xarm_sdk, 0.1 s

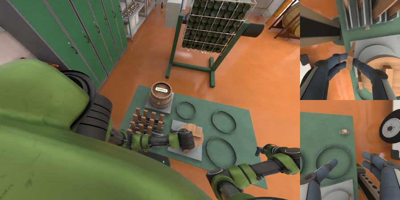R 427 -576 264, -23 -26 -94, -93 -24 30, 59, tips 0 -39 145, 12 37 146, -12 37 146. L 276 -82 238, -21 1 -98, 98 -2 -21, 8, tips 0 13 144, 12 -12 146, -12 -13 146. Base. Camera 91 31 1004, 44 25 -86, 50 -87 0
right.set_servo_cartesian([427.3, -575.8, 264.2, 162.4, -10.8, -72.3])
right.set_gripper_position(396)
right.move_thumb(0.0, -38.7, 145.1)
right.move_index(11.5, 37.2, 146.4)
right.move_middle(-11.5, 37.2, 146.4)
left.set_servo_cartesian([275.9, -81.9, 238.3, -168.0, -0.3, 88.6])
left.set_gripper_position(56)
left.move_thumb(0.0, 12.9, 144.2)
left.move_index(11.5, -12.4, 146.1)
left.move_middle(-11.5, -12.6, 146.2)
base.move(0.0, 0.0, 0.0)

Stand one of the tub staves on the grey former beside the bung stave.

right.set_servo_cartesian([427.4, -575.4, 264.3, 162.4, -10.8, -72.3])
right.set_gripper_position(400)
right.move_thumb(0.0, -38.6, 144.9)
right.move_index(11.5, 37.5, 146.4)
right.move_middle(-11.5, 37.5, 146.4)
left.set_servo_cartesian([271.0, -144.3, 213.6, -167.9, -0.4, 82.4])
left.set_gripper_position(0)
left.move_thumb(0.0, 2.8, 139.7)
left.move_index(11.5, -3.3, 142.9)
left.move_middle(-11.5, -3.6, 142.9)
base.move(-0.1, -0.1, 0.0)
